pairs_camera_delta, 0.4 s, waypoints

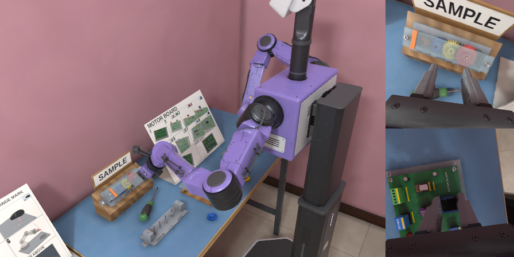R 314 64 1707, 31 68 67, 81 18 -56, 31. L -211 199 1352, -54 53 65, 44 -48 76, 45. Base. Camera 987, -4 -86 -51

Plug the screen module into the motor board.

R: position x=-1 y=+5 z=+2 rotation rx=+2.8 ry=-2.1 rz=+3.5 grip=-9 | L: position x=+0 y=+0 z=+0 | base forward=+0 left=+0 turn_left=+0.0
